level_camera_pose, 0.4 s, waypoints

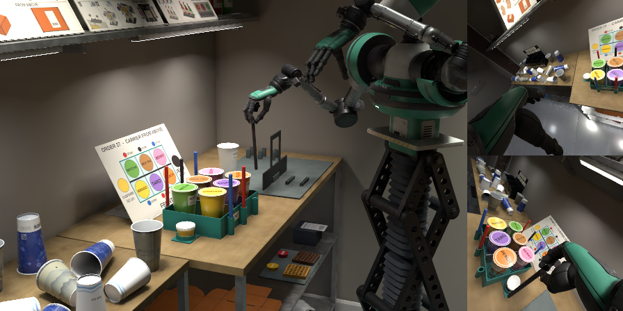R 76 447 2131, -21 97 -7, -93 -22 -30, 3, tips 16 44 121, 24 62 126, 6 63 126, -10 40 66, -21 39 59. L 256 224 1650, 0 100 0, 94 0 35, 96, tips 15 12 123, 21 -106 124, 4 -106 125, -13 -107 122, -28 -104 102. Base. Camera 754, 0 26 97, 100 1 0
R519612783479597493407478470003t500500500i500500500m500500500r500500500l500500500 L564556662500600500594500535096t500500500i500500500m500500500r500500500l500500500 B500500500

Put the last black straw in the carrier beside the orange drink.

R527616742482598491411480459000t500505498i500498500m501496499l500500499
